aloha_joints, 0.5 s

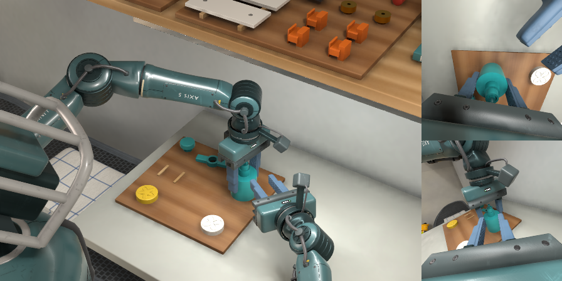R joints 70 41 -72 94 -50 27 -56, 550 -2 111, 29 94 -17, 96 -29 1, 29. L joints 111 11 -118 62 -60 81 -38, 568 82 53, 0 0 -100, -99 -15 0, 55. Torso joints 293. Base. Camera -102 -718 1007, 46 63 -63, 80 -60 -1
[1.942, 0.200, -2.057, 1.091, -1.055, 1.408, -0.665, 0.50, 1.226, 0.710, -1.253, 1.648, -0.868, 0.477, -0.976, 0.26, 0.293, 0.000, 0.000, 0.000]

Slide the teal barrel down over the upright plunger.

[1.936, 0.201, -2.059, 1.093, -1.059, 1.400, -0.663, 0.65, 1.226, 0.710, -1.253, 1.648, -0.868, 0.477, -0.976, 0.26, 0.293, 0.000, 0.000, 0.000]
